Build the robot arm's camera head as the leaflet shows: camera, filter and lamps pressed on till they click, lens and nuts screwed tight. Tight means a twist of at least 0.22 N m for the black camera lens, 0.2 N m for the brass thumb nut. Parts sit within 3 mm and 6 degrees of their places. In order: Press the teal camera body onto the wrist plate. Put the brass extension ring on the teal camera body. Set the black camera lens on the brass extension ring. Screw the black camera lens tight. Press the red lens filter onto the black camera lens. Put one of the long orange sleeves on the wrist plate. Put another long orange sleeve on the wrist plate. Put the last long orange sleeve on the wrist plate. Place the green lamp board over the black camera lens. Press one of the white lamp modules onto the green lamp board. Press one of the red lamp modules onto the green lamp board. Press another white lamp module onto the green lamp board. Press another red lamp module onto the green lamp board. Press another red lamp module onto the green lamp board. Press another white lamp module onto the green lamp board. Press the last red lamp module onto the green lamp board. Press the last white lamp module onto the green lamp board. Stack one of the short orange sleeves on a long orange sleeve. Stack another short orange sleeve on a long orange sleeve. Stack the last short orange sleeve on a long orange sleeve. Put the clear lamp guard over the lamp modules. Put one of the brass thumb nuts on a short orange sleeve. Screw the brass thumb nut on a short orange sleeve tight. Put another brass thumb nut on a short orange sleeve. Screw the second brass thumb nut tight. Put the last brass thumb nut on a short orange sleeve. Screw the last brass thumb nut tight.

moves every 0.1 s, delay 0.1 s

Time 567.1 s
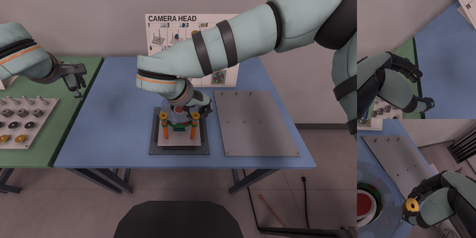C555 R514593316499600500599501515019t513523604i520555606m505555605e558522305 L430580328500600500535500406039t513487605i520435605m505435606e384511260 E500548

R501499499500550500500
R501499499500550500500
R501499499500549500500e514534507
R501500499500549500500
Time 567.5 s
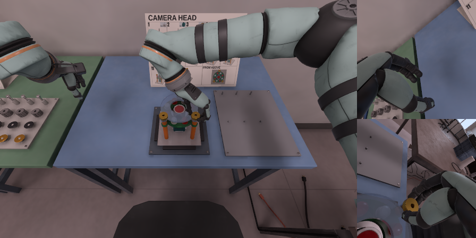C555 R513592316500600500582500442019t513523604i520555606m505555605e559532308 L430580328500600500535500406039t513487605i520435605m505435606e383511260 E500548

R501500498500549500500
R501499498500550500500
R501499499500550500500
R501500499500549501500e526552491
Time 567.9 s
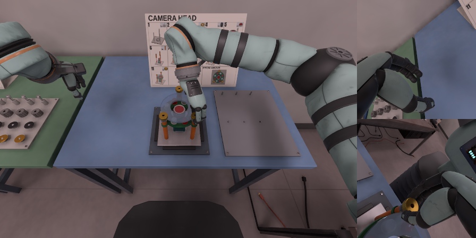C555 R513593316500600500519500402019t514523604i520555606m505555605e570550309 L430580328500600500535500406039t513487605i520435605m505435606e383511260 E500548

R501500498500549500500
R501499499500550500500
R501499499500550500500e515549480
R501500498500550500500
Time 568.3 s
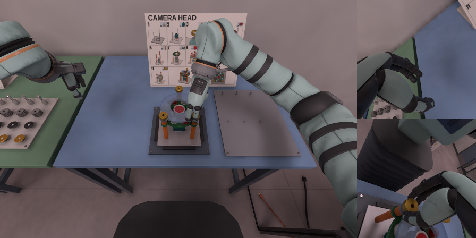C555 R513592316500600500446500416019t513523604i520554606m505555605e580571303 L430579328500600500535500406039t513487605i520435605m505435606e383511260 E500548

R501500499500550500500
R501499499500546500500t501508499i499495499m500496499
R501499499500528500500t500503500i500498500m500499500
R500499499500510500500t500499500i500501500m500501500
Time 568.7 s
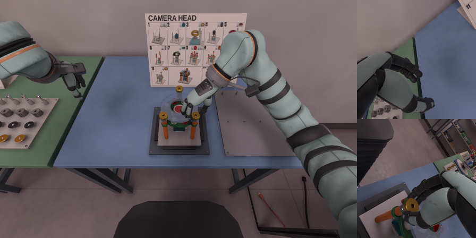C555 R514593316500600500405500470019t513523604i520554606m505555606e585589294 L430580328500600500535500406039t513487605i520435605m505435606e383511260 E500548

Rt501498500e497504499
Rt501498500i500502500m500501500
Rt501498500i500503500m500502500
Rt500495500i500508500m500506500
